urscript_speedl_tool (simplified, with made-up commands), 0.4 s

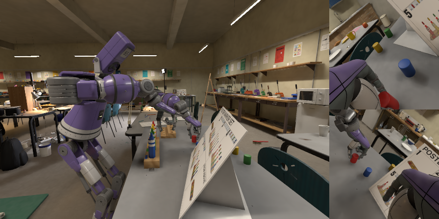R 10 197 689, 0 100 0, 97 0 24, 29, tips 15 17 124, 15 77 125, 7 43 74, -10 40 66. L 186 319 903, 1 100 -1, -85 1 53, 13, tips 15 -26 124, 16 -65 125, 6 -43 70, -10 -41 62. Base. Camera 1181, 0 15 99, 100 1 0

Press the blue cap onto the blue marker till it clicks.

right: speedl(in_tool([0.011, 0.030, 0.010, 0.00, 0.00, 0.00]), a=5)
right: rq_move(180)
right: set_thumb([0.000, 0.000, 0.000])
right: set_index([0.000, 0.000, 0.000])
right: set_middle([0.000, 0.000, 0.000])
right: set_ring([0.000, 0.000, 0.000])
left: speedl(in_tool([0.084, 0.120, -0.188, -0.01, 0.01, 0.44]), a=5)
left: rq_move(254)
left: set_thumb([0.000, 0.000, 0.000])
left: set_index([0.000, 0.000, 0.000])
left: set_middle([0.000, 0.000, -0.007])
left: set_ring([0.000, 0.000, -0.007])
set_base([0.000, 0.000, 0.000])
